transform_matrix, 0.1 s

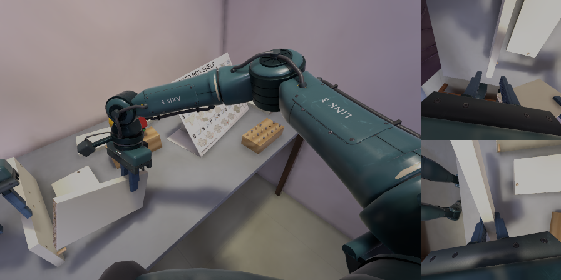R 465 48 152, -16 22 -96, 86 52 -3, 18. L 442 282 179, -20 -9 -97, 37 -93 1, 40. Base. Head -22 42. Camera 107 -31 578, 69 -28 -67, -37 -93 0
right matrix: -0.489 0.857 -0.164 0.465 0.827 0.515 0.224 0.048 0.276 -0.026 -0.961 0.152; gripper: 0.018
left matrix: 0.906 0.372 -0.203 0.442 0.361 -0.928 -0.091 0.282 -0.223 0.009 -0.975 0.179; gripper: 0.040
base: 0.000 0.000 0.000
head: -0.382 0.733

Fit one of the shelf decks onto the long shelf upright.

right matrix: -0.445 0.895 -0.026 0.482 0.896 0.445 -0.002 0.060 0.010 -0.024 -1.000 0.144; gripper: 0.000
left matrix: 0.906 0.372 -0.203 0.442 0.361 -0.928 -0.092 0.282 -0.223 0.010 -0.975 0.178
